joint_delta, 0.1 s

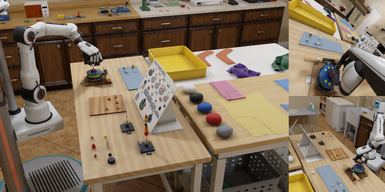R joints -33 -3 110 -63 84 69, 521 147 122, 0 0 -100, 67 -74 0, 10, tips 24 43 155, 25 86 156, 9 64 92, -15 59 82, -31 59 74. Torso joints 383. Base. Camera -246 -1810 999, 46 75 -48, 85 -53 -2

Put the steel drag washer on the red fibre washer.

R499501511501488514490t500503499i501496498m500500500r500500500l501500500 B500500500
